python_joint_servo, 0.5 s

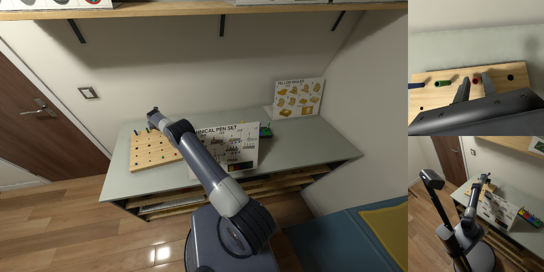R joints -29 83 24 -9 44 16, 757 355 887, 48 14 -86, 30 -95 1, 29. Torso joints 576. Base. Head -9 49. Camera 19 142 1598, 64 -11 -76, -16 -99 0
arm.servo_j([-0.501, 1.443, 0.420, -0.153, 0.766, 0.280])
arm.gripper.move(0.029)
torso.move(0.576)
base.move(0.000, 0.000, 0.000)
head.move(-0.164, 0.861)

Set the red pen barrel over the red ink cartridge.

arm.servo_j([-0.501, 1.444, 0.419, -0.153, 0.767, 0.280])
arm.gripper.move(0.000)
